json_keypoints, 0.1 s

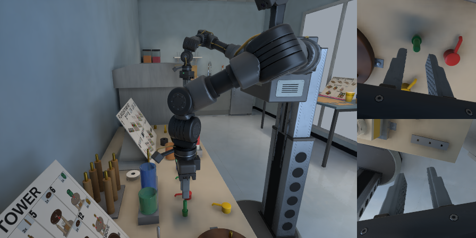R 449 -314 302, 1 0 -100, 50 -86 0, 30. L 516 470 96, 0 0 -100, 8 -100 0, 28. Base. Camera 552 981 486, -4 -96 -29, -100 4 -1
{"right": {"points": [447.9, -314.7, 421.7, 436.0, -292.5, 301.7, 461.3, -336.0, 301.7]}, "left": {"points": [516.0, 470.3, 216.3, 518.0, 445.9, 96.3, 514.2, 494.2, 96.2]}, "base": [0.0, 0.0, 0.000]}

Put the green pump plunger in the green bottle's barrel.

{"right": {"points": [448.1, -314.2, 421.8, 436.2, -292.1, 301.8, 461.4, -335.5, 301.8]}, "left": {"points": [516.1, 469.2, 208.1, 518.2, 445.0, 88.1, 514.4, 493.2, 88.0]}, "base": [0.1, 0.0, 0.000]}
